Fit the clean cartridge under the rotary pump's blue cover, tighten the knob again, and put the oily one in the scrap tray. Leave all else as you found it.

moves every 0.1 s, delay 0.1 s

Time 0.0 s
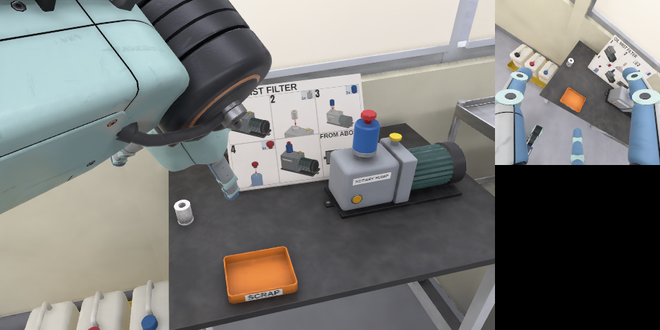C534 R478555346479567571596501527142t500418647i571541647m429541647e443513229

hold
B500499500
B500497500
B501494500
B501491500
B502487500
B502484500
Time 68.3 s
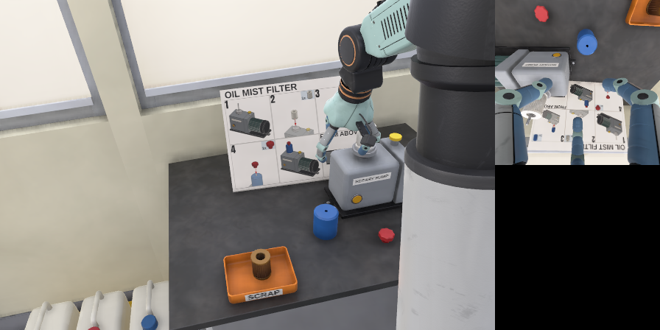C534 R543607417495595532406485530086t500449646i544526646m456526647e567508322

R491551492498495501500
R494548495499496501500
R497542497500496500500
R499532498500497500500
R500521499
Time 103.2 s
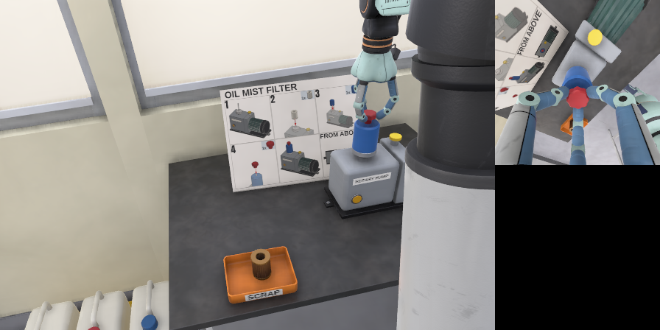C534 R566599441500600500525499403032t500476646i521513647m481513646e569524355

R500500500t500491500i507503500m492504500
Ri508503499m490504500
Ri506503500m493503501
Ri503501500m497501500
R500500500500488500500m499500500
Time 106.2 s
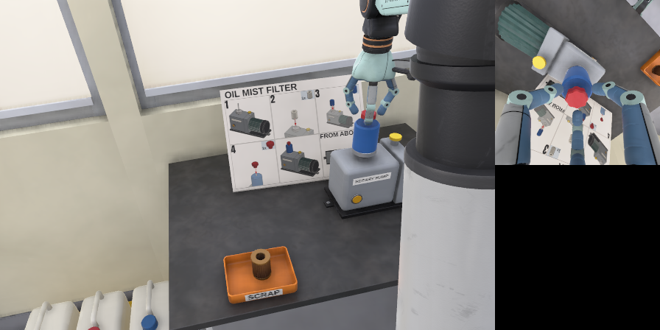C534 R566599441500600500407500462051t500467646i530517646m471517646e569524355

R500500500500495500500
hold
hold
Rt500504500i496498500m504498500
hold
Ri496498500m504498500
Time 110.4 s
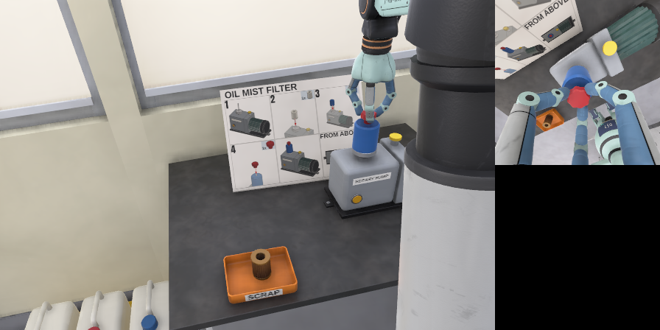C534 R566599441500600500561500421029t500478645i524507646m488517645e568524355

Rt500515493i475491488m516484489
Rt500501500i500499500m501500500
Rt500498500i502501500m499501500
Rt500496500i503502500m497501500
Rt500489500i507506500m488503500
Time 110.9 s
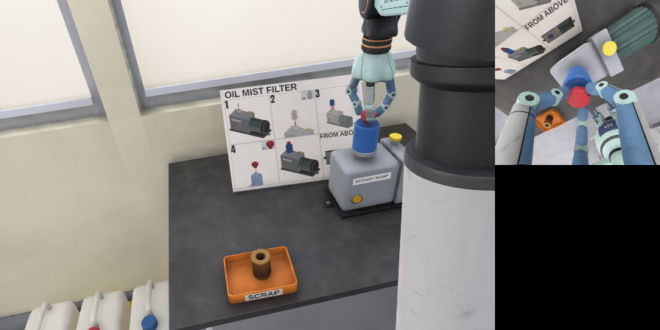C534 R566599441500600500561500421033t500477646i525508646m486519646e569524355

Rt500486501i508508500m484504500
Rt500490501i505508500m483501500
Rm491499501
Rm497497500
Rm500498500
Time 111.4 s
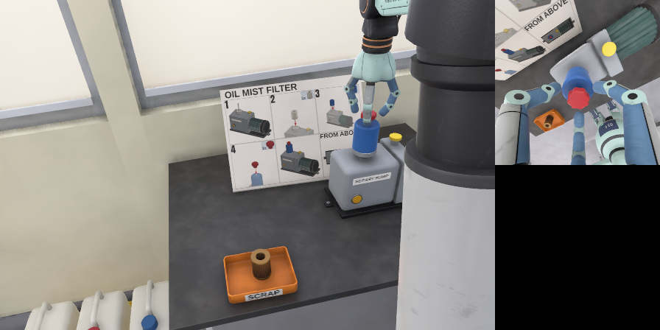C534 R566599442500600500560500420058t500463646i532517646m468521646e569524355

R500497500i500501500m500498500
R500492499
R500483499
R500473499501499500500
R500468497505496500500
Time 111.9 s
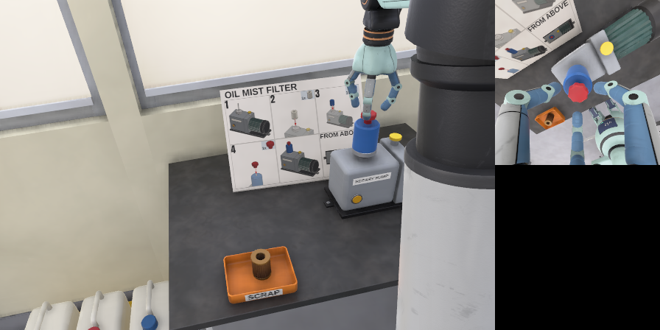C534 R566594441500600500561500421058t500463646i532518646m468518646e569524354

R500469494509492500500
R501471491512490499500
R501475491514489499500
R500477491514489499500
R500478492513490498500
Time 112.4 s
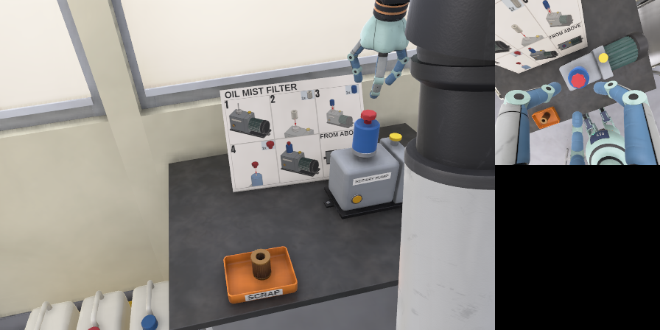C534 R566578438499598521573515433058t500463646i532518646m468518646e569515340

R500481493511491497500
R500486495508493498500
R500492497505496499500
hold
hold
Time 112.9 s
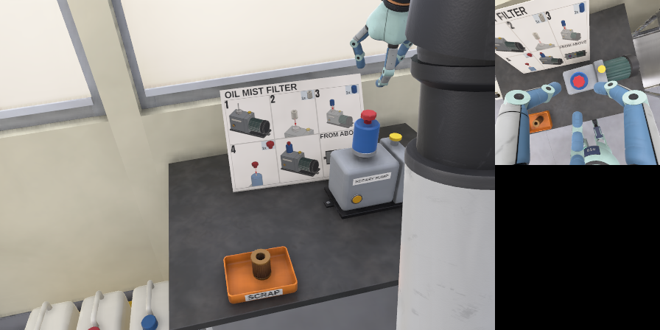C534 R566570436498593536581522446058t500463646i532518646m468518646e570509326

hold
hold
hold
hold
hold
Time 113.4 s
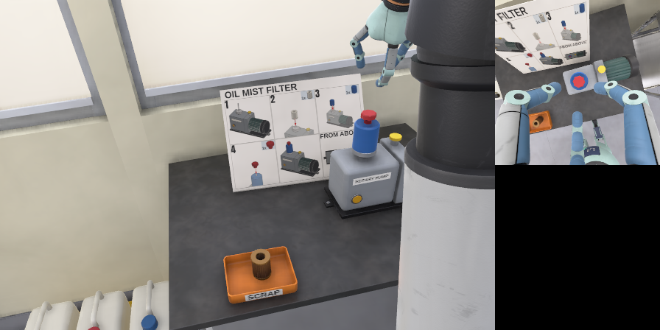C534 R566570436498593536581522446058t500463646i532518646m468518646e570509326

hold
hold
hold
hold
hold
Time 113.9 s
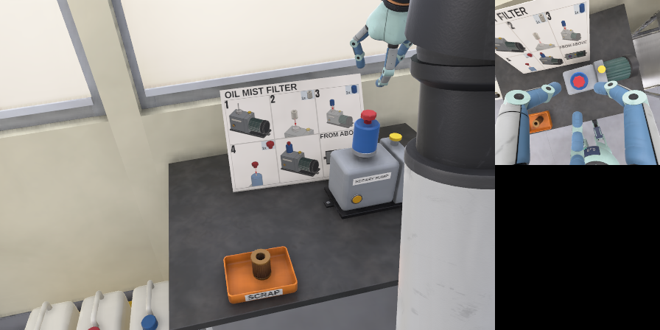C534 R566570436498593536581522446058t500463646i532518646m468518646e570509326

done
